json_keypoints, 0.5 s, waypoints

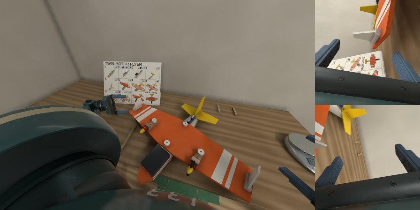R 428 -132 224, 69 70 -20, 19 9 98, 106. L 364 535 96, 69 -72 1, 0 -1 -100, 106. Base. Head 40 38. Camera 95 56 495, 60 51 -62, 65 -76 0
{"right": {"points": [345.2, -215.5, 247.1, 415.9, -137.2, 161.9, 440.1, -126.5, 285.4]}, "left": {"points": [280.5, 621.3, 95.5, 363.6, 534.1, 33.3, 363.6, 535.3, 159.3]}, "base": [0.0, 0.0, 0.000], "head": [0.703, 0.663]}

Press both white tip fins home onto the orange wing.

{"right": {"points": [325.2, -234.6, 227.7, 382.3, -130.1, 162.9, 385.3, -129.7, 289.2]}, "left": {"points": [280.6, 621.1, 96.2, 363.6, 534.0, 33.9, 363.8, 535.1, 159.9]}, "base": [0.0, -0.2, 0.000], "head": [0.701, 0.663]}
